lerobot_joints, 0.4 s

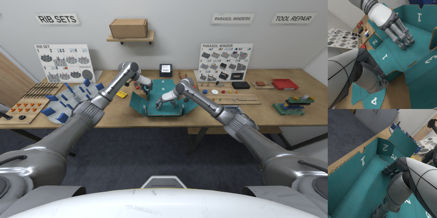R joints 44 25 -42 90 72 -72 -40, 621 -17 11, 1 3 -100, -2 100 3, 104, tips 9 -11 132, 25 113 135, 6 113 135, -11 113 132. L joints 51 25 -30 69 73 -77 -60, 744 122 49, 14 0 -99, -2 100 0, 0, tips 17 -39 134, 19 -52 135, 6 -47 72, -10 -44 64. Torso joints 695. Base. Head 0 52. Camera 128 0 623, 62 0 -78, 0 -100 0
{"right_j1.pos": 43.5, "right_j2.pos": 24.8, "right_j3.pos": -42.4, "right_j4.pos": 90.1, "right_j5.pos": 72.0, "right_j6.pos": -72.1, "right_j7.pos": -40.0, "right_grip.pos": 100, "right_thumb_x.pos": 8.7, "right_thumb_y.pos": -10.8, "right_thumb_z.pos": 132.1, "right_index_x.pos": 25.2, "right_index_y.pos": 112.9, "right_index_z.pos": 134.7, "right_middle_x.pos": 6.4, "right_middle_y.pos": 113.0, "right_middle_z.pos": 135.0, "right_ring_x.pos": -11.3, "right_ring_y.pos": 113.4, "right_ring_z.pos": 131.6, "left_j1.pos": 51.2, "left_j2.pos": 24.6, "left_j3.pos": -29.5, "left_j4.pos": 68.8, "left_j5.pos": 72.9, "left_j6.pos": -77.3, "left_j7.pos": -60.5, "left_grip.pos": 0, "left_thumb_x.pos": 16.6, "left_thumb_y.pos": -38.8, "left_thumb_z.pos": 133.9, "left_index_x.pos": 18.5, "left_index_y.pos": -52.5, "left_index_z.pos": 134.8, "left_middle_x.pos": 6.5, "left_middle_y.pos": -47.1, "left_middle_z.pos": 72.4, "left_ring_x.pos": -10.3, "left_ring_y.pos": -43.5, "left_ring_z.pos": 64.1, "t1.pos": 695.5, "forward.pos": 0.0, "left.pos": 0.0, "turn_left.pos": 0.0, "pan.pos": 0.0, "tilt.pos": 51.6}

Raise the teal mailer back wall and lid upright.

{"right_j1.pos": 43.1, "right_j2.pos": 24.4, "right_j3.pos": -42.8, "right_j4.pos": 88.5, "right_j5.pos": 72.3, "right_j6.pos": -71.8, "right_j7.pos": -40.9, "right_grip.pos": 89, "right_thumb_x.pos": 9.7, "right_thumb_y.pos": -6.0, "right_thumb_z.pos": 133.2, "right_index_x.pos": 25.0, "right_index_y.pos": 113.2, "right_index_z.pos": 134.6, "right_middle_x.pos": 6.4, "right_middle_y.pos": 111.0, "right_middle_z.pos": 137.0, "right_ring_x.pos": -11.3, "right_ring_y.pos": 113.4, "right_ring_z.pos": 131.7, "left_j1.pos": 50.2, "left_j2.pos": 25.4, "left_j3.pos": -29.3, "left_j4.pos": 71.8, "left_j5.pos": 72.5, "left_j6.pos": -77.6, "left_j7.pos": -59.0, "left_grip.pos": 0, "left_thumb_x.pos": 18.7, "left_thumb_y.pos": -62.2, "left_thumb_z.pos": 123.8, "left_index_x.pos": 22.4, "left_index_y.pos": -29.7, "left_index_z.pos": 122.8, "left_middle_x.pos": 7.2, "left_middle_y.pos": -48.1, "left_middle_z.pos": 68.4, "left_ring_x.pos": -11.3, "left_ring_y.pos": -44.8, "left_ring_z.pos": 61.0, "t1.pos": 694.5, "forward.pos": 0.0, "left.pos": 0.0, "turn_left.pos": 0.0, "pan.pos": 0.1, "tilt.pos": 51.6}
